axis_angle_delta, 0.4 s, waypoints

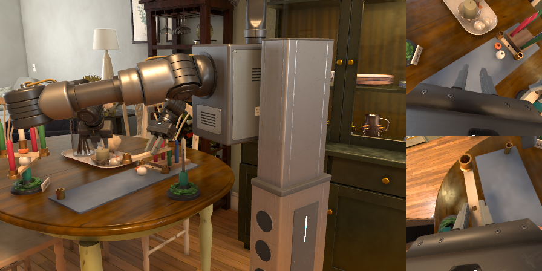R 414 182 160, -17 63 -76, 96 28 1, 23. L 519 335 185, 56 -32 -77, -49 -87 0, 28. Base. Camera -740 749 525, 79 -56 -23, -58 -82 0

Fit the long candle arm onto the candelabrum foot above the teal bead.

right position: -10.8 -8.0 4.2; rotation: -0.01 0.07 -1.00 10.8; gripper: 1.3
left position: 0.0 0.0 0.0
base: 0.0 0.0 0.0
